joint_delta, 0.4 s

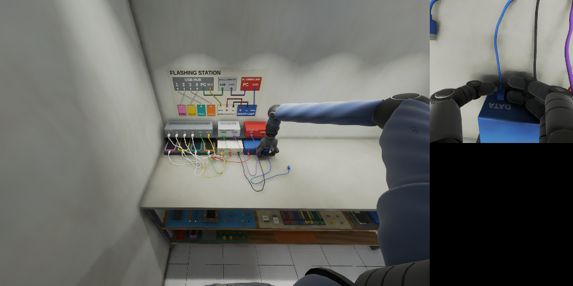R joints 93 52 -115 88 -68 -5 48, 809 -492 22, 6 -10 -99, 20 98 -9, 22, tips 0 -23 159, 15 21 160, -15 22 160. Torso joints 757. Base. Camera 141 -21 762, 75 -11 -65, -15 -99 0

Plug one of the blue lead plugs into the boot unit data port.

R515561524523478556498506t500496500i500504500m500505500 B500500500
